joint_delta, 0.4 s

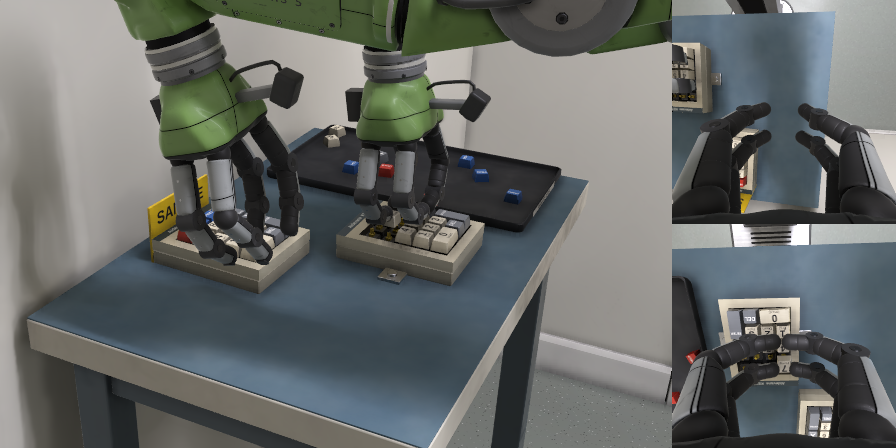R joints -36 7 26 70 131 141 73, 410 66 53, -14 0 -99, 0 100 0, 0, tips 18 -10 128, 18 6 127, -18 13 130, -18 -13 130. L joints 9 2 59 35 118 154 16, 478 251 101, -31 -11 -95, -2 99 -11, 30, tips 18 23 146, 18 -23 147, -18 -23 147, -18 23 147. Torso joints 823. Base. Camera 126 841 452, 38 -81 -44, -90 -44 2

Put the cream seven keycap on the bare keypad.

R502507479508510489506499t500500500i500500500m500493496r500507496 L500495520489490512490499t500500500i500500500m500500500r500500500 T493 B500500500
